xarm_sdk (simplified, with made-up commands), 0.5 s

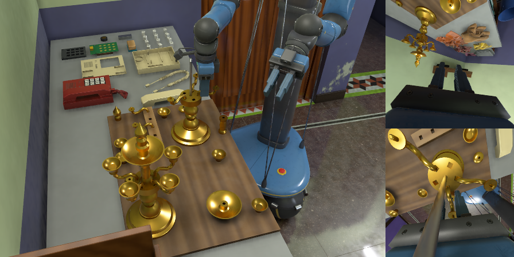R 548 -64 207, 0 -1 -100, -79 -62 0, 26. L 642 215 365, 87 0 -50, 0 100 0, 26. Base. Camera 1438 486 955, -62 -42 -66, -56 83 0
right.set_servo_cartesian([548.1, -63.6, 207.5, 179.8, -0.5, -52.0])
right.set_gripper_position(235)
left.set_servo_cartesian([642.5, 215.0, 365.3, 179.8, 59.9, -180.0])
left.set_gripper_position(235)
base.move(0.0, 0.0, 0.0)

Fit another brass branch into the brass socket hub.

right.set_servo_cartesian([550.0, -63.9, 234.3, 179.9, -0.4, -54.0])
left.set_servo_cartesian([642.5, 215.3, 365.3, 179.8, 59.9, -180.0])
base.move(0.1, -0.1, 0.0)
